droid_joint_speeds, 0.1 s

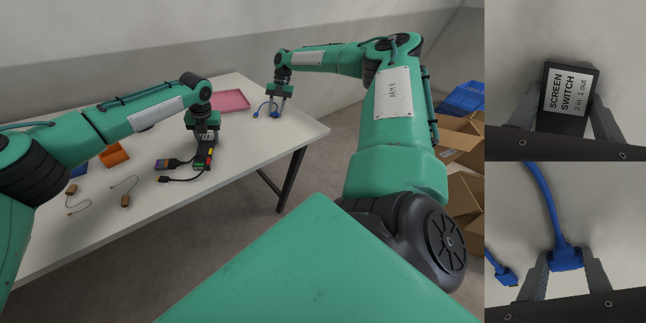R joints -58 121 38 65 132 -91 -133, 580 -573 15, -22 30 -93, -81 -59 0, 39. L joints 95 -14 -92 62 91 -83 -141, 591 -236 15, 11 -8 -99, -61 -80 0, 55. Torso joints 431. Camera 120 -50 422, 55 -40 -73, -59 -81 0

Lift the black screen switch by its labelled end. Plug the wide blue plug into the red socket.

[0.04, 0.02, 0.01, -0.03, 0.01, -0.06, 0.00, 0.73, 0.01, -0.04, 0.00, -0.03, -0.01, -0.02, 0.23, 0.59, 0.000]
